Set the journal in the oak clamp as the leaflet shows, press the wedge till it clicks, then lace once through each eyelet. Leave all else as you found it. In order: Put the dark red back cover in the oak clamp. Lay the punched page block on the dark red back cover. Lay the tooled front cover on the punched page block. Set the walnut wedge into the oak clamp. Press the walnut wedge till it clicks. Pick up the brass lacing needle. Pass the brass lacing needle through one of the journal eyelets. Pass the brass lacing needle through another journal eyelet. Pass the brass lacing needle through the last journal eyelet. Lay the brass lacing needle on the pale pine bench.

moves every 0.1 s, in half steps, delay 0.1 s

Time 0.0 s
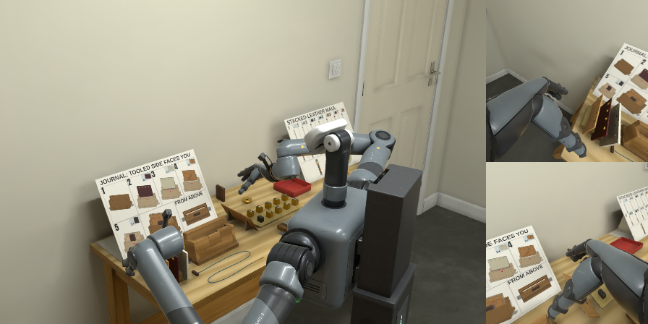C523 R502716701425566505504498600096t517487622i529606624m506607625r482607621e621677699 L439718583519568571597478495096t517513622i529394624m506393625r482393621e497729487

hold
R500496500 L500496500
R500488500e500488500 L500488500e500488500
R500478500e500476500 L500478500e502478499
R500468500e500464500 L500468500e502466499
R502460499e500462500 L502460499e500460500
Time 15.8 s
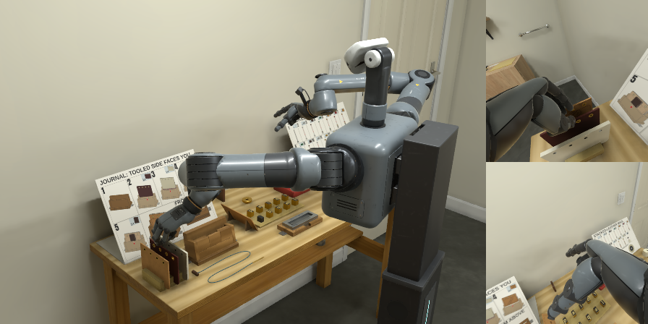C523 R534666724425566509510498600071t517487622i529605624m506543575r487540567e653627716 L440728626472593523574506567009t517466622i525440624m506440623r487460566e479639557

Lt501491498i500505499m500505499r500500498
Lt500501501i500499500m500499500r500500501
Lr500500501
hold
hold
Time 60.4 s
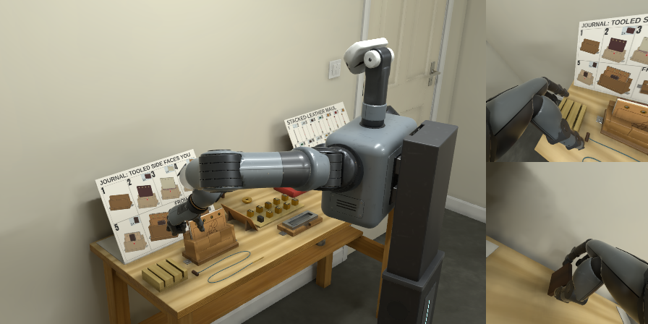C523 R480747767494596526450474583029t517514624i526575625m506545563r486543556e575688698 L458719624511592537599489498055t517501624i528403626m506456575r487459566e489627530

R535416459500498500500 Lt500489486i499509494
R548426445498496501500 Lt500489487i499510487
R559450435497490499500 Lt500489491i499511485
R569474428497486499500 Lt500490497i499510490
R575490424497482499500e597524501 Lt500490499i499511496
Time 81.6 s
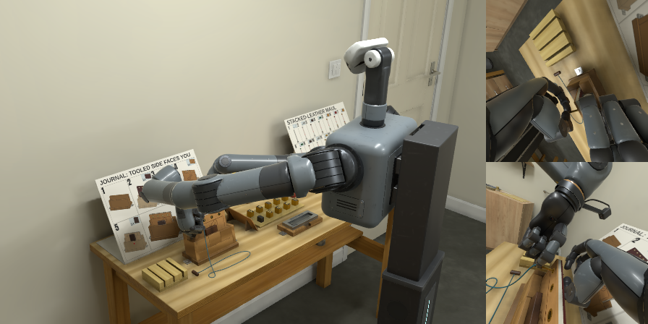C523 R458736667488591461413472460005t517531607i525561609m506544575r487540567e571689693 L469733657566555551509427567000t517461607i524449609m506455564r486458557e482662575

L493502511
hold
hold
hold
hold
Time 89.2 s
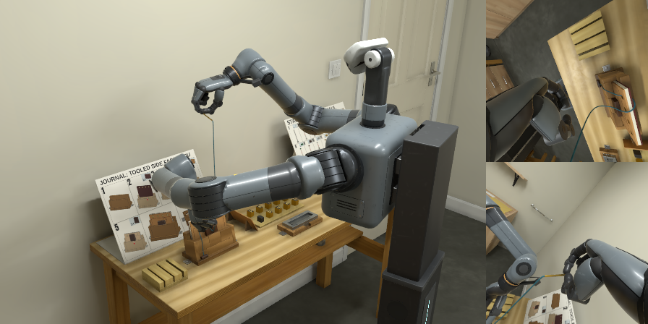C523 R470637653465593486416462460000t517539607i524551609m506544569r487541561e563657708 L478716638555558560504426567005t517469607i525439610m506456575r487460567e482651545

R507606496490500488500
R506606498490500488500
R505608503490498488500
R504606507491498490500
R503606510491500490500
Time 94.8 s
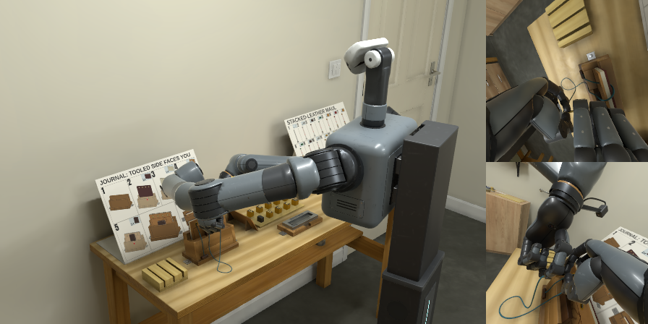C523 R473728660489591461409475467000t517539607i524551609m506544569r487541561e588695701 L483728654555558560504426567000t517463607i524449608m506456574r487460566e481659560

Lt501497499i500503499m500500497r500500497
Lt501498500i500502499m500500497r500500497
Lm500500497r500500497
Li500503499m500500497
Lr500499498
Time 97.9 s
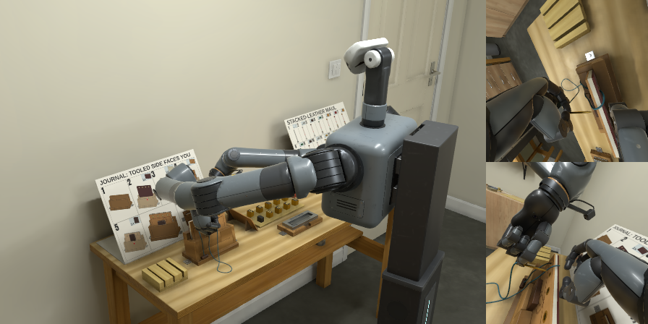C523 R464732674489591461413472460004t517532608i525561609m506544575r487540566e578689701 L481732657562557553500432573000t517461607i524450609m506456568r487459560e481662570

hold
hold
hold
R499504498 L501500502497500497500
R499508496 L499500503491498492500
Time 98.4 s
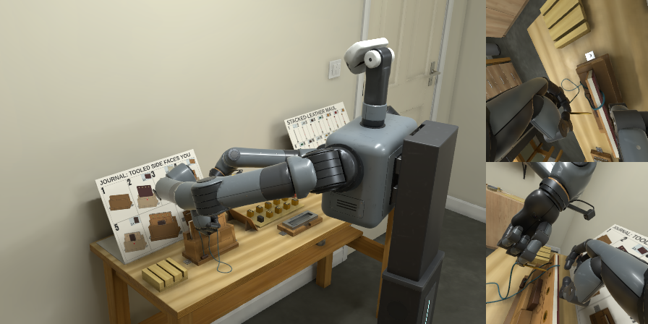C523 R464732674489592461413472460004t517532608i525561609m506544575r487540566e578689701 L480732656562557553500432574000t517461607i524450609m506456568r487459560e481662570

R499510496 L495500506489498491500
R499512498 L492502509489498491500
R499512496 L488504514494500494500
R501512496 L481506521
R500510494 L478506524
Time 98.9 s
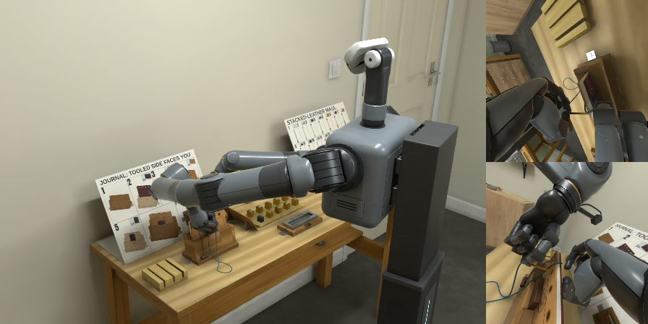C523 R464735673489591461413472460004t517532608i525561609m506544575r487540566e578690699 L478732659566557549494439579000t517461607i524450609m506456568r487459560e483663578

R498510494 L478504524
R499508496 L479504521
R499506498 L483504518
L491502511t501496499
hold
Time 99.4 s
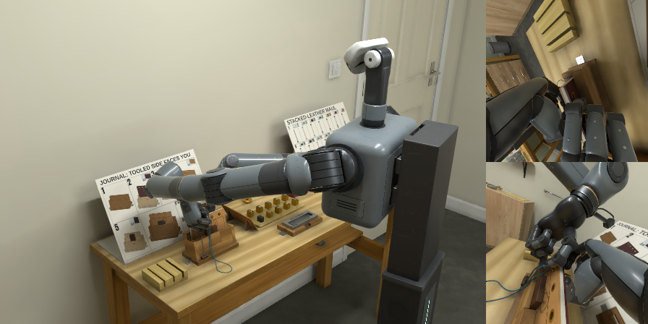C523 R464737672489591461413472460004t517532608i525561609m506544575r487540566e577690698 L473734665566557549494438579000t517461607i524450609m506456568r487459560e486664589

hold
hold
hold
Rt500504500i499495500
hold
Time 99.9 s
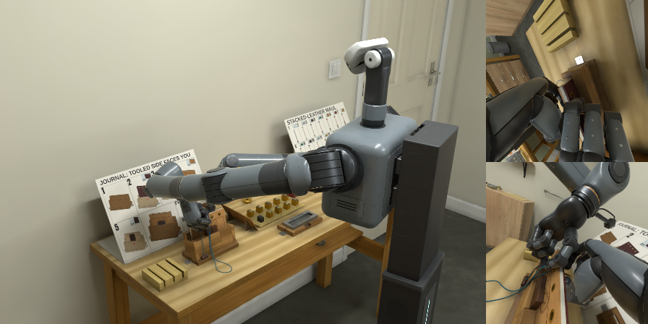C523 R464737672489592461413472460004t517532608i525561609m506544575r487540566e577690698 L473734665566557549495438579000t517461607i524450609m506456568r487459560e486664590

Rt500504500i499495500
Rt500503500i499495500
Rt500503500i499495500 L500500500
Rt500503500i499495500
Rt500500499i500499499
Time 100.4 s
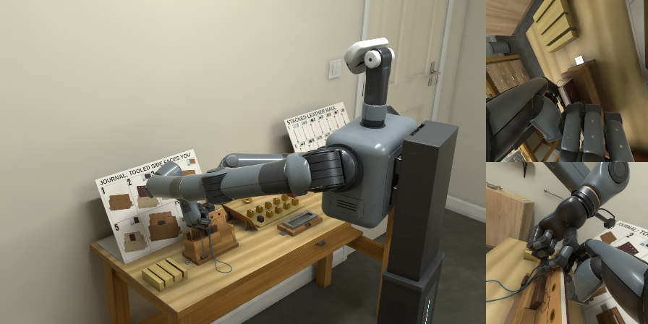C523 R464737672489592461413472460000t517537608i524553609m506544575r487540566e577690698 L473734665566557549494438579000t517461607i524450609m506456568r487459560e486664590

Rt501502498i500498498m500500498r500500499
Rt501504497i500497497m500500497r500500497
Rm500500497
Rt501505498i500496498m500500497r500500497
Rm500500497r500500497
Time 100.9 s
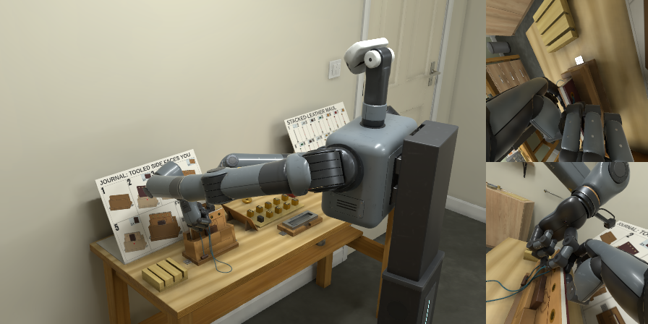C523 R464737672489592461413472460000t517537607i524552608m506544572r487540564e577690698 L473734665566557549494438579000t517461607i524450609m506456568r487459560e486664590

Rm500500497r500500497
Rm500500497r500500497
Ri500496498m500500497r500500497
Rt501506498i499494497m500500497 Lt501498499i500503498m500500501
Rt501507497m500500497r500501498 Lt501502500i501497499m500500503r500501503
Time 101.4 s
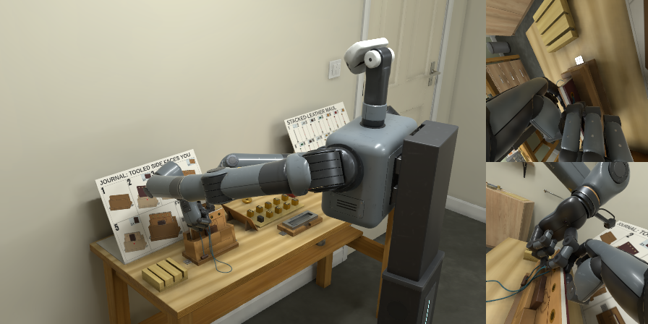C523 R464737672489592461413472460000t517538607i524552608m506544567r487540559e577690698 L473734665566557549495438579000t517461607i524450609m506456568r487459560e486664590

Rm500500497 Lt501506500i501491499m500500506r500501505
Ri499493496m500501498r500501499 Lt500508501i501490500m500500506r500501505
Rr500501499 Li501491500r500500504
Rt501504499i499495498r500501499 Lt500503500i501496500r500500502
Rt501502499i500497498m500500502r500500501 Li500499500
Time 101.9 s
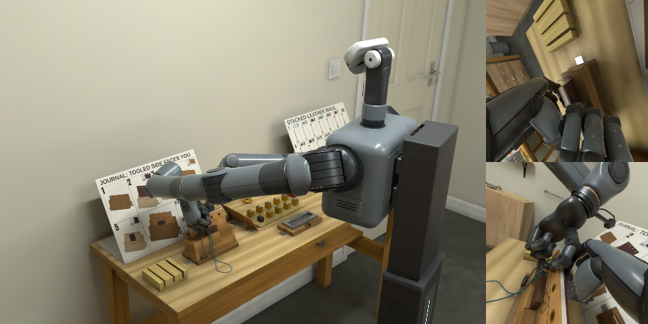C523 R464737672489592461413472460000t517539607i524551608m506545564r487542557e577690698 L473734665566557549495438579003t517467608i525440609m506456574r487460566e486664590

Rm500499503r500500503
R495504506 L499494492
R483508518m500499503r500500502 L497480478503498501500
R473498527 L505468463506498506500
R472478526503504503500 L522458451510500512500
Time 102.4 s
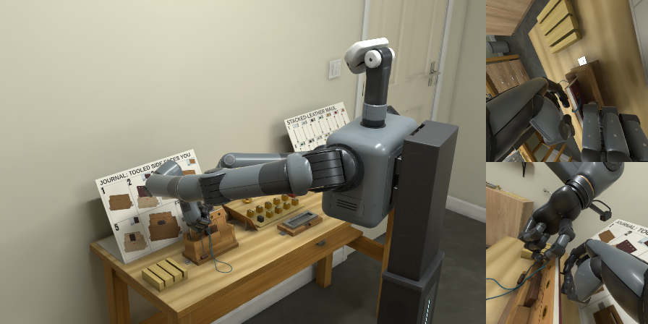C523 R461738675489591461413472460000t517539607i524551609m506544567r487542560e575689698 L473731662565557551495437578004t517469607i525439609m506456575r487460567e485663586

R476456522508508506500 L538450442512500513500
R484426516511510507500 L549444436515498514500
R492402507513512508500t502504499i500496498e518480536 L548444439517498514500
R499396498512510511500t502503499i500497498 L536458455512500511500
R506396492509506510500 L523476472506500506500
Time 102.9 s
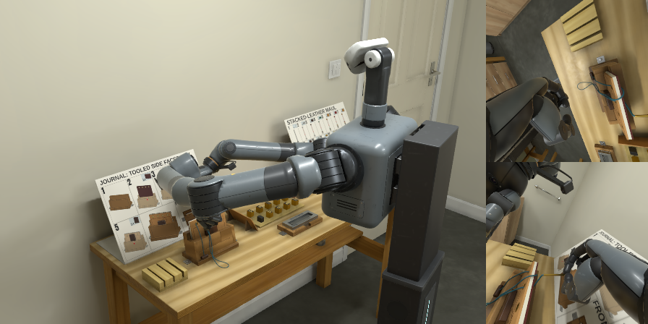C523 R456720679481594471411470465000t517539607i524551609m506544568r487542560e574684702 L483718646556558559503428569004t517469607i525439609m506456575r487460567e480655555

R510398491509502508500r500499501 L509490489
R512398490509500508500
R513396488509500508500
R514394485509500510500
R514394485509498510500
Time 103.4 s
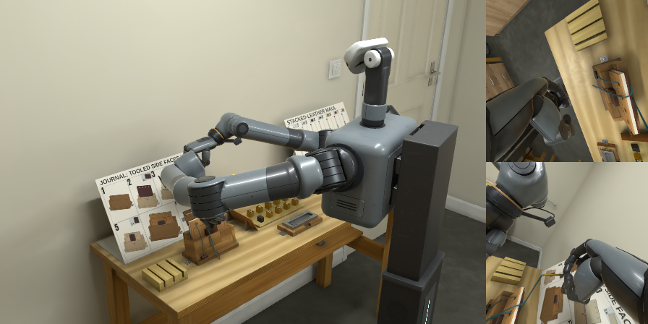C523 R459692677472594479413466464000t517539607i524551609m506544568r487541561e577679709 L484716644555558560504427568004t517469607i525439609m506456575r487460567e481652549

R514396485509498508500
R513396488509500508500
R512396486509500508500
R512396486507500508500
R515396487507500508500
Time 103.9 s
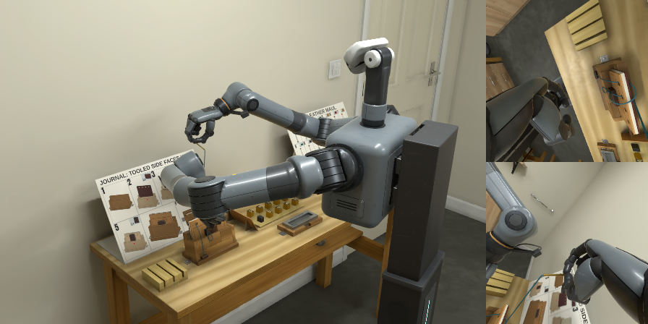C523 R462663673465593487416463460000t517539607i524551609m506544568r487541561e575669713 L484716644555558560504427568004t517469607i525439609m506456575r487460567e481652549

R515396487509500508500
R514398485509500508500
R512396486509500508500
R513396488509500508500
R513396488509500508500
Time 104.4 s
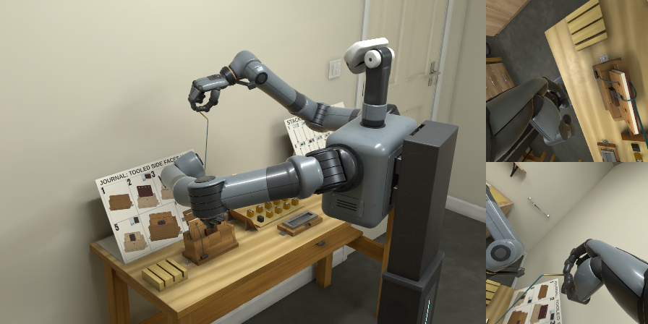C523 R465635670458591495419460457000t517539607i524551609m506544568r487541561e570656714 L484716644555558560504427568004t517469607i525439609m506456575r487460567e481652549

R515396487509500510500
R514398485509500510500
R515400487509500508500
R512402486509500508500
R511414488507500508500
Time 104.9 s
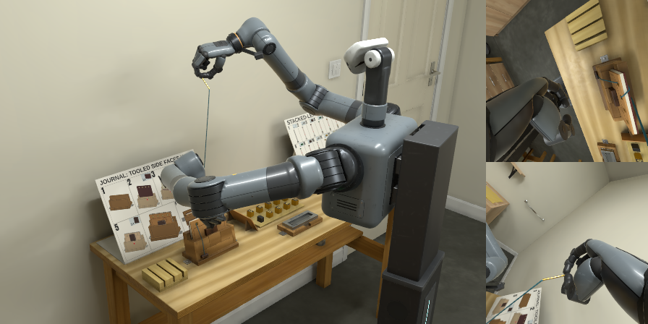C523 R468607667451587503422458454000t516538607i524551608m506544568r487541561e564639712 L484716644555558560504427568004t517469607i525439609m506456575r487460567e481652549

R510438491504500507500t502505497i500496498
R508464493m500501499r500501499
R505500496499500498500t502506497i499495498m500501498r500501498
R505536496496500495500t503507497i500495497e510518512
R506572494491500492500 Le499492498
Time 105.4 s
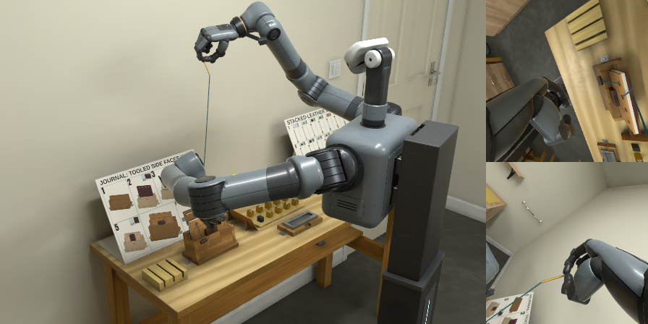C523 R470597664449586505423457453000t516539607i524550609m506545567r487542560e562631709 L485716644555558560504427568004t517469607i525439609m506456575r487460567e481652549

R508592493488500489500t502507497i499493496m500500498r500501498
R508604493488500487500t502504499i500496498
R510606491488500487500t502503499m500500501r500500501
R511604488488498487500
R511604488488498487500
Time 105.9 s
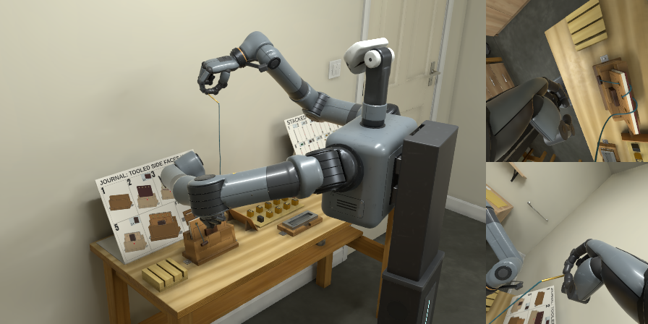C523 R473624662458590495419460457000t517540607i524550609m506545566r487542559e567646714 L484716644555558560504427568004t517469607i525439609m506456575r487460567e481651549

R509606489488500487500m500499502r500499502
R510606491488500487500
R508604493488500487500
R509606495488500487500
R508606498488500489500
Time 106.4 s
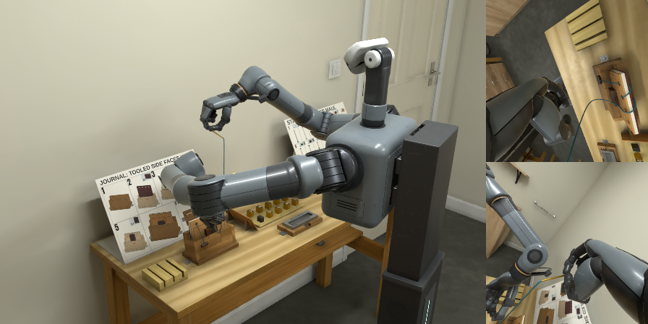C523 R476653659468593484415465462000t517540607i524550609m506544568r487541561e575664715 L484716644555558560504427568004t517469607i525439609m506456575r487460567e481651549

R506606500488500489500
R506606505491500490500
R504606507491498490500
R503606510491498490500
R502608512491500490500 L501500502
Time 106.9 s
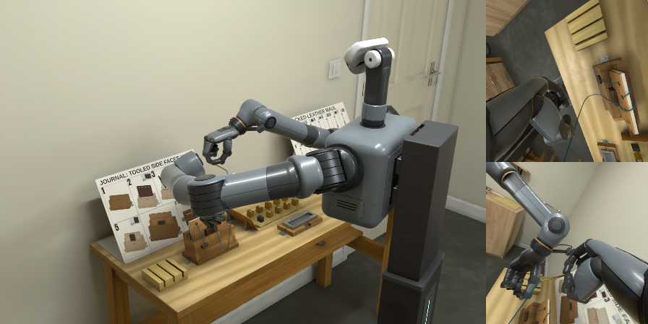C523 R478682659478594474412469464000t517540607i524550609m506544568r487541561e584679713 L484716644555558560504427568004t517469607i525439609m506456575r487460567e481651549

R501606516491500492500 L501504508
R499606517491500492500 L504512518
R499606517491500492500 L505520528
R501604516491498492500 L506522534
R501598516494500494500 L506522532
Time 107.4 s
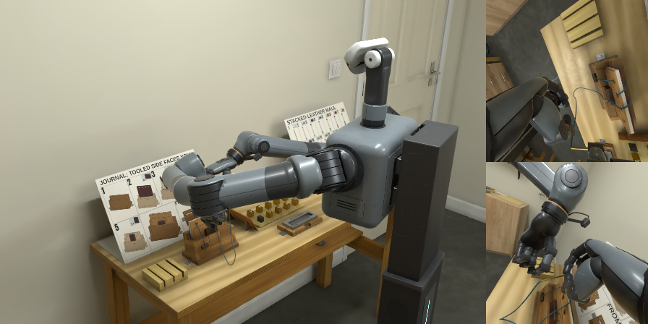C523 R478711663485593466410473467000t517540607i524550609m506544568r487541561e592689709 L485719649555558560504427568004t517469607i525439609m506456575r487460567e481653553

R500586515494500494500 L504520526
R501564510494500495500 L504514520
R500538506497500497500 L504508511
R501516502 L502504506
hold
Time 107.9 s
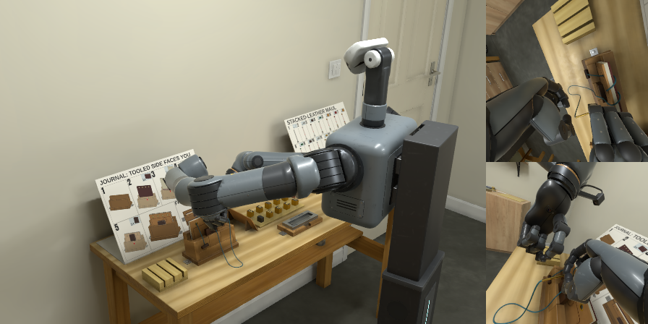C523 R479729666490591461409476467000t517540607i524550609m506544568r487541561e593693706 L486723654555558560504427568004t517469607i525439609m506456575r487460567e480656559

hold
hold
hold
hold
hold
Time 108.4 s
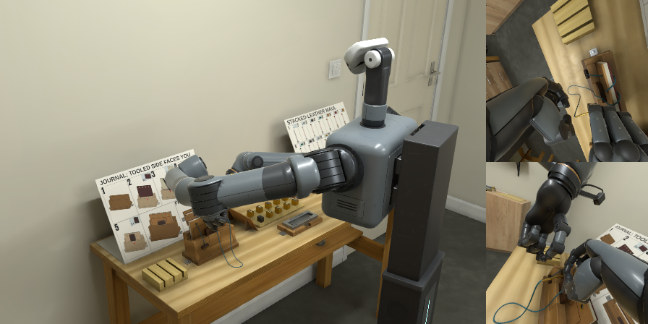C523 R479729666490592461409476467000t517540607i524550609m506544568r487541561e593693706 L486723654555558560504427568004t517469607i525439609m506456575r487460567e480657559

hold
hold
hold
hold
hold
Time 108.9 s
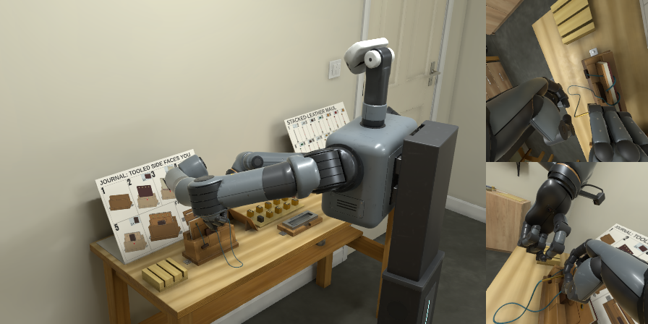C523 R479729666490592461409476467000t517540607i524550609m506544568r487541561e593693706 L486723654555558560504427568004t517469607i525439609m506456575r487460567e480657559

hold
hold
L506506506503496501500
L511512515503490503500
L517520520504486505500
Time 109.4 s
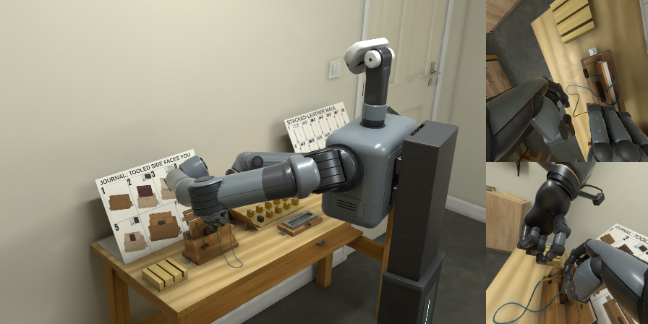C523 R479729666490592461409476467000t517540607i524550609m506544568r487541561e593693706 L487724656553558562503426567004t517469607i525439609m506456575r487460567e480657559

L518522524504484507500
L515520522504488505500
L514516517503494503500
L507510508
hold
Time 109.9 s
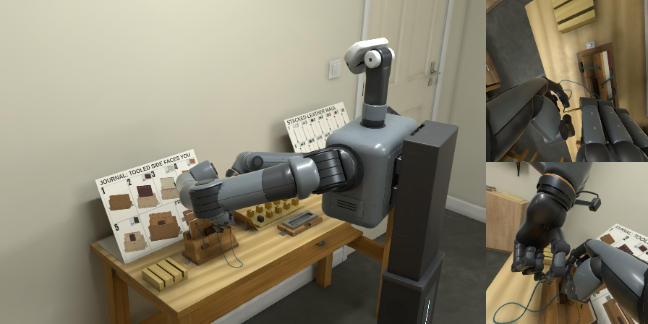C523 R479729666490592461409476467000t517540607i524550609m506544568r487541561e593693706 L490729661544558568499424565004t517469607i525439609m506456575r487460567e481660561

hold
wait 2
Lt500495500i500505500
hold
Lt500495500i500505500
Lt500497500i500505500
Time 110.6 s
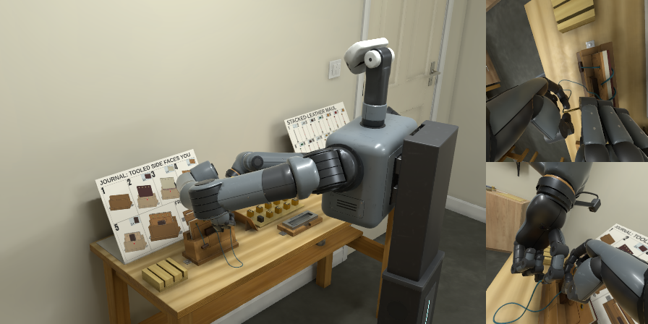C523 R479729666490592461409476467000t517540607i524550609m506544568r487541561e593693706 L491729661544558569499424565000t517464607i525443609m506456575r487460567e481660561

Lt500498500i500505500
Lt500497500i500505500
Lt500501500i500501500
Lt501498498i500502498m500500499r500500499
Lt501496497i500504497m500500497r500500497
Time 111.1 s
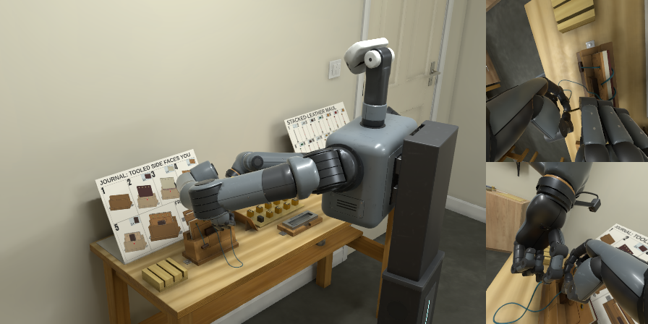C523 R479729666490592461409476467000t517540607i524550609m506544568r487541561e593693706 L491729661544558569499424565000t517463608i524447609m506456575r487460567e481660561

hold
Lt501495498i500504498m500500497r500500497
Lm500500497r500500497
Lm500500497r500500497
Li500504498m500500497r500500497
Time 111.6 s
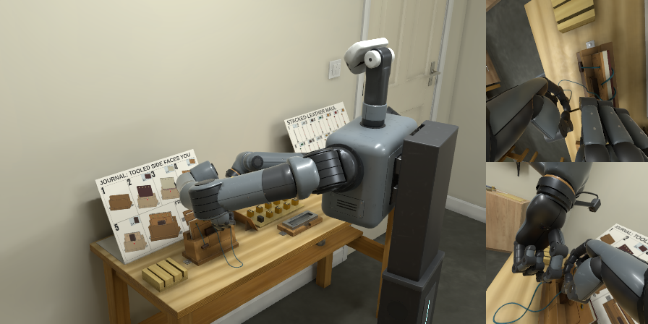C523 R479729666490592461409476467000t517540607i524550609m506544568r487541561e593693706 L491729661544558569499424565000t517461607i524449608m506456570r487460562e481660561

Lm500500497r500500497
Lm500500497
Lm500500497r500499498
hold
hold
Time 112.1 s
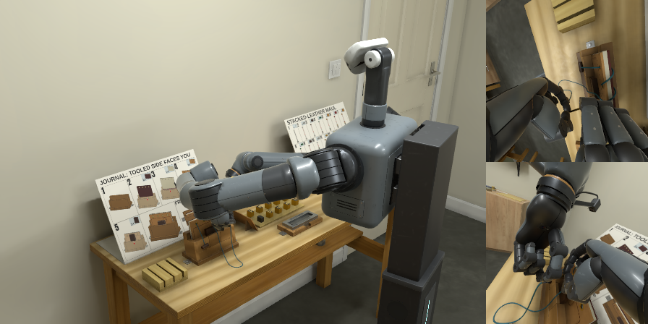C523 R479729666490592461409476467000t517540607i524550609m506544568r487541561e593693706 L491729661544558569499424565000t517461607i524449608m506456566r487459559e481660561

Rt502502499i500498498 Lm500499499r500499499
Rt500501500i500499500
Rt500499500i500501500
Rt500498500i500502500
Rt500497500i500503500
Rt500497500i500503500
Rt501491501i501509500m500500502r500500502
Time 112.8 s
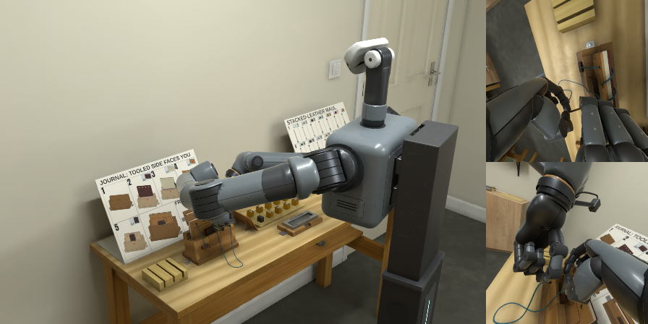C523 R479729666490592461409476467000t516538607i524552609m506544568r487541561e593693706 L491729661544558569499424565000t517461607i524449608m506455564r487458557e481660561

Rt501490501m500500504r500499504
Rt501492500m500500505r500499504
Rt500498500m500500504r500499503
R501498502r500500502 Lt501498499i500503498m500500501r500500501
R501490504t500502500 Lm500500502r500500502
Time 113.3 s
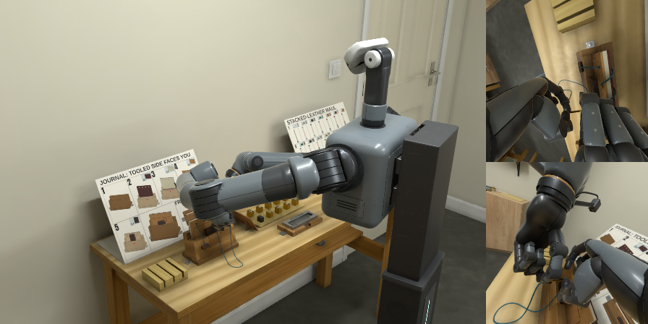C523 R479729666490592461409476467008t517528608i525561609m506543573r487540565e593693706 L491729661544558569499424565000t517461607i524449608m506455564r487458557e481660561

R499484511501498502500m500500501
R493484519501496502500t500502500 Lm500501502r500501502
R484486528501494502500t500502500 L500500500497500499500
R474494536501492504500 L498502501497504497500
R470504537501490504500 L494504500496508493500
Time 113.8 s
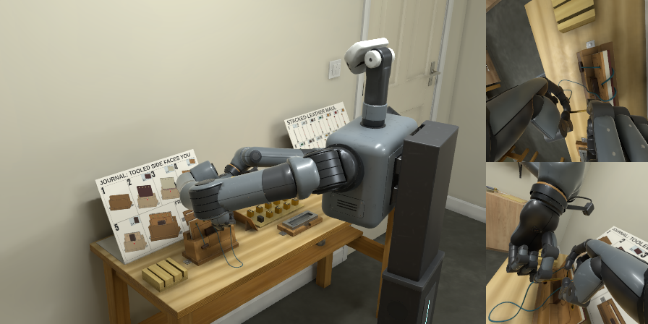C523 R477726670489592461410475465006t517530608i525561609m506543575r487540566e592690707 L491729661544558568499424565000t517461607i524449608m506456567r487459560e481660561

R473514534501492502500 L492506501490512488500
R480522529 L490506501487514485500
R488526521 L492506501489516485500
R492524515501500502500 L490506503492514488500
R495518510 L488506508494508494500
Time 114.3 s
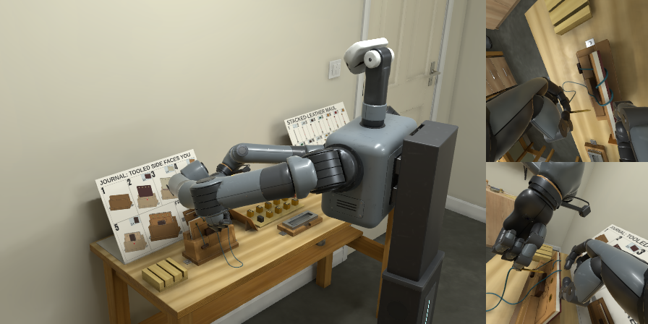C523 R471730678490592461412473460005t517531608i525561609m506543575r487540566e584688706 L489731661558558557499430572000t517461607i524449608m506456567r487459560e481662569

R497510505 L488504510497504497500
L494502506
hold
hold
hold
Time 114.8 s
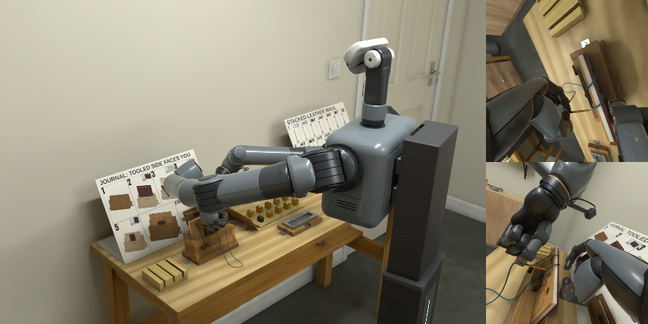C523 R470733680489592461413473460005t517531608i525561609m506543575r487540566e583688705 L487732663562557553500432574000t517461607i524449608m506456567r487459560e482663574

hold
R500504500 L501502502497500497500
R499508498 L499502503494502494500
R501510496 L494502508493504492500
R501510496 L491502511493504492500
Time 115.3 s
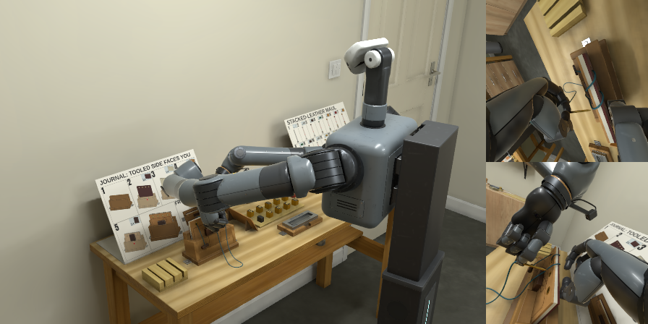C523 R470733680489592462413473460005t517531608i525561609m506543575r487540566e583689705 L487732662563557552499434575000t517461607i524449608m506456567r487459560e482663576

R501510496 L486504517
R499510496 L481504521
R499508496 L479506521
R501506496 L478506522
R501506496 L479504521
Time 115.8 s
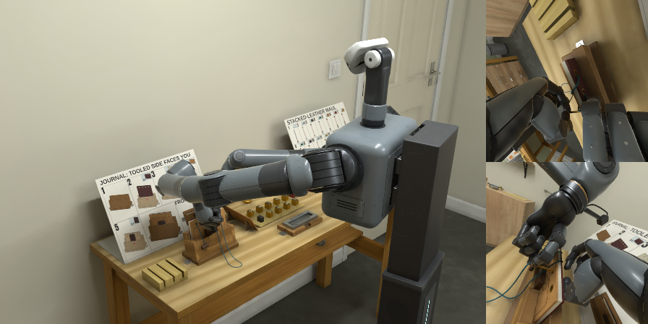C523 R470736678489592461413473460005t517531608i525561609m506543575r487540566e583689704 L483733667567556548497436577000t517461607i524449608m506456567r487459560e485664586

R501506496 L485504517
hold
R500500500
hold
hold
